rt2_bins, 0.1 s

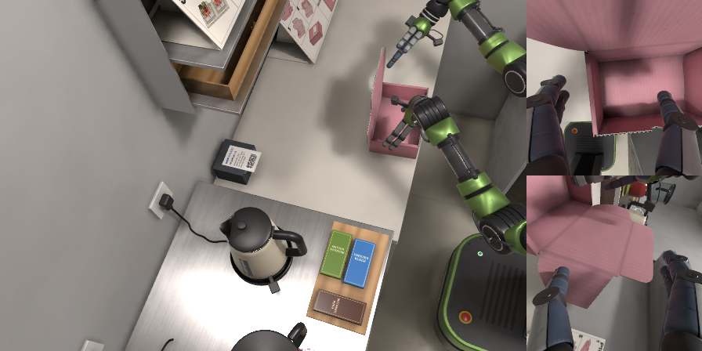R 634 -396 211, 35 92 -17, -26 27 93, 126, tips 0 -75 146, 12 74 146, -12 74 147. L 571 -209 111, 41 1 -91, -6 -100 -3, 126, tips 0 72 146, 12 -74 146, -12 -73 147. Base. Camera 471 605 1386, 30 -36 -88, -91 -38 -16

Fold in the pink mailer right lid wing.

0 128 128 128 127 128 128 0 128 128 128 128 128 128 128 128 128 128 113 123 129 128 132 0 128 128 128 128 128 128 128 128 128 128 128 128
